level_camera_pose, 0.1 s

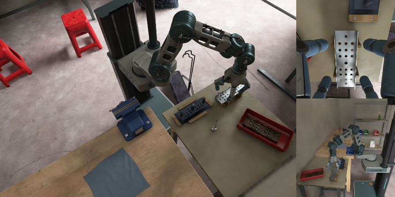R 345 900 580, 0 100 0, 23 0 97, 95, tips 0 -57 158, 58 0 158, 0 57 157, -57 0 157. Base. Camera 1874, -8 85 52, 100 10 0
R586725395500600500523500597095t500500500i500500500m500500500r500500500 B500500500

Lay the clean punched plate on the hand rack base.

R586726395500600500523500597095
